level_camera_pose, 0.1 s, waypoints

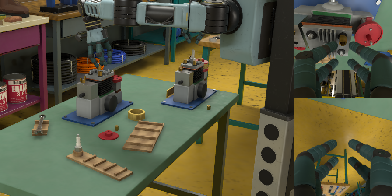R 233 429 2150, 7 96 29, -97 0 23, 19, tips 19 -18 131, 19 17 131, -19 17 131, -19 -17 131. L -156 456 1765, 27 96 -11, 39 0 92, 18, tips 19 17 131, 19 -17 131, -19 -17 131, -19 17 131. Base. Camera 648, 1 32 95, 100 -3 0
R558607787507596529403500523019t500500500i500500500m500500500r500500500 L461614691527596489539500592018t500500500i500500500m500500500r500500500 B500500500

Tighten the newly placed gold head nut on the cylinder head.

R558607788507596529403500523018i500499500r500501500 L460614696523596518440500580017
